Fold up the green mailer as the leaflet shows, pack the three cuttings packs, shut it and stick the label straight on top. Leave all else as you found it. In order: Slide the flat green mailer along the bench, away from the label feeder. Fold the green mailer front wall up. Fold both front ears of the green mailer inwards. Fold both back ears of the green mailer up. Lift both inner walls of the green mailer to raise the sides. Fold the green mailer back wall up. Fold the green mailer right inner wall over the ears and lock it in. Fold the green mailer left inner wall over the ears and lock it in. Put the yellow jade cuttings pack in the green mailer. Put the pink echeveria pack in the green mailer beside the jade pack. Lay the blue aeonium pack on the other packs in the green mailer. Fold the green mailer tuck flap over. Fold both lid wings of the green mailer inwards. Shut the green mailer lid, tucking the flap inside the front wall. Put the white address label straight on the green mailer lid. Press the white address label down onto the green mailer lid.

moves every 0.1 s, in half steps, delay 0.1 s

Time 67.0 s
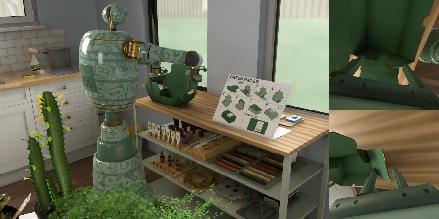C519 R542648771484596524568528432045e536582690 L481661831503600495423499436109e413603861

R550534445513498524500
R536558459514498520500
R509572489511498514500
R483570517510500510500
R464542538
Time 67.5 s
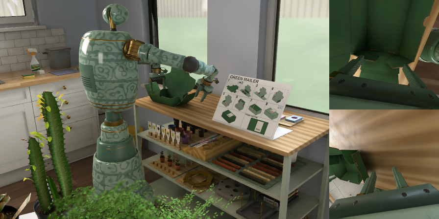C519 R551661762466588534562548438045e533588685 L481661831503600495423499436109e413603861

R461514544
R473500529
hold
hold
R501500501
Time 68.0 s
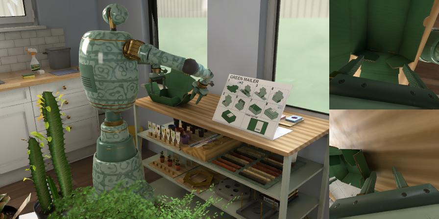C519 R544665768465587535561550438045e533592688 L481661831503600495423499436109e413603861

R497500506
R483494520
R467488535e506492514
R460474545501500499500
R459464546504500496500
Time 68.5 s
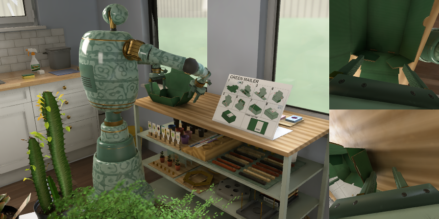C519 R539663773465587535561550438045e533591690 L481661831503600495423499436109e413603861

R456466549509500492500
R453472555513500487500 L499514496
R453484555516500487500 L500516494499496501500
R457494548514500489500 L504518493497494503486
R474498528 L506520494497492503500
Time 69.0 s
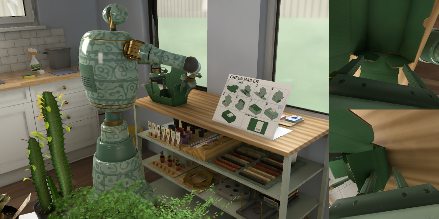C519 R526656787474586544566549443045e534590693 L482661831503600495424499435109e414603861

L506522494497492503477
L506522494500492500500
R500500503501500499500 L506520494503494497489
L501522496
R500502503 L499518496500498500490
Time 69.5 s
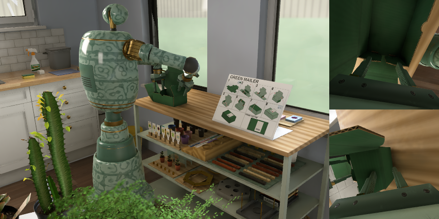C519 R524656789476585546567549444045e534591694 L484662830504600496428500430069e415604859

R493516513506500494500 L499518496
R483528525511500486500
R473530527514500483500
R469524522514500483500
R477524517504504476500
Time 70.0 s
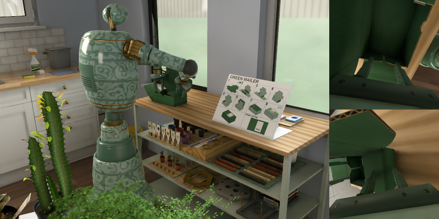C519 R520660794484583554571547448045e533595695 L484662830504600496429500430058e415604859

R493520513496508467500
R504518513492512466500
R507522516490514467500
R508522514492516466500
R510524516492516466500
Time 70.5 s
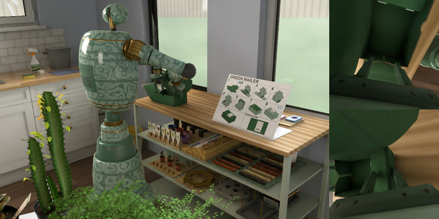C519 R520664797515585550576523439046e531601700 L484662830504600497429500430058e415604859

R511528517492516469500e485532551
R513528516493516470500
R511524511496510479500
R511522506497506491494
R517518500497504497500
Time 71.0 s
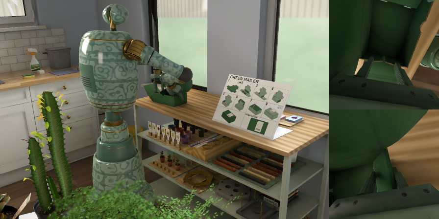C519 R522670800542581541571500429045e527609712 L484662830504600496429500430058e415604859

R517514497497504497485
R520508492494506494500
R518506490494506494490
R518506490494506494490
R517506492493506493490
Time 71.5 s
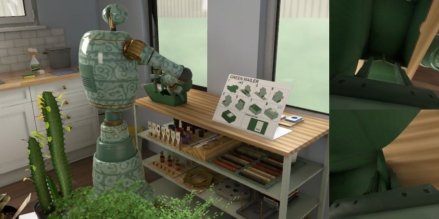C519 R525671799544581540569499428025e527609712 L484662830504600496429500430058e415604859

R516506493492506494490
R514506494493506496490
R511512494492506494490
R510520496
R507526499
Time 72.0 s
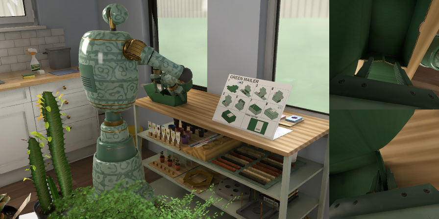C519 R526671799545580539569497427015e527609711 L484662830504600496429500430058e415604859

R507532499494504497509
R510534499493506496500
R513528499492508494500
R514526497493508493500
R514526497494508491500
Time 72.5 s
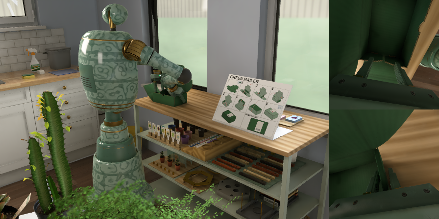C519 R526673798546581536567494426026e526610713 L484662830504600496429500430058e415604859

R514526497494508491500
hold
hold
R513516502500502494493e500500506
R513508504501498496500
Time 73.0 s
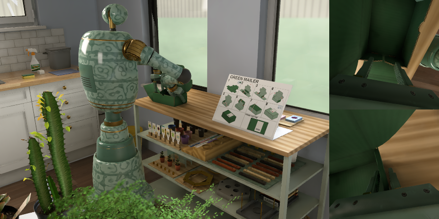C519 R527674798547582534567493426025e526611714 L484662830504600496429500430058e415604859

R513498507503496497500
R510492507503496497500
R507490504503498497496
R506494500501500496490
R506498500
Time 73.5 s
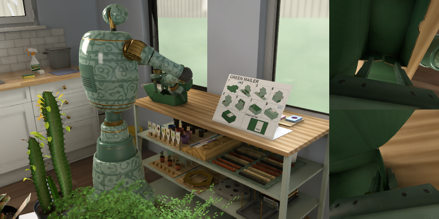C519 R527672800544582538570496428018e527609714 L484662830504600496429500429058e415604859

hold
R504500501499502496494
hold
R504506501
R504514501
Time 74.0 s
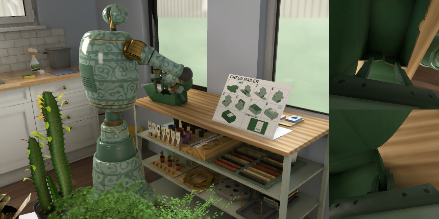C519 R528672799544581538570496429013e527608713 L484662830504600496429500430058e415604859

R503516503499502496500
R503516503499504496511
R504520501497506494500
R507520501496506493500
R507522501496506493500
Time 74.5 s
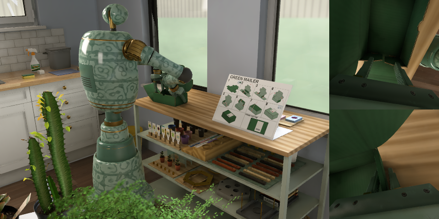C519 R528674799545581537570494429024e527609713 L484662830504600496429500430058e416604859

R508524503496508493500
hold
R506522506500504494500
R506522506
hold
L497512500
R506520506 L496496499
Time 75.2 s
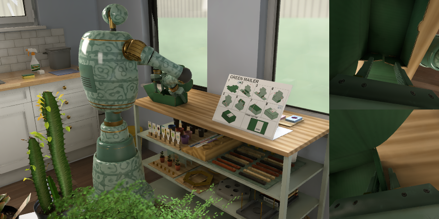C519 R528674799547582534568491428024e526610715 L484662830504600496429500430058e415604859

R506518506 L497476500499498501487
L496464507497476500500
R504516504 L493462513496452501500
L491466514493442501500
L491466514493442501500
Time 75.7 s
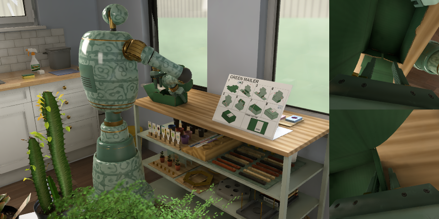C519 R528674799547582534568491427024e526610715 L482656831504600495443499418045e414600862

L491466514493442501500
L489468517493442501500
L473484527489446500500
L456500541482450498500
L446508551479448498500
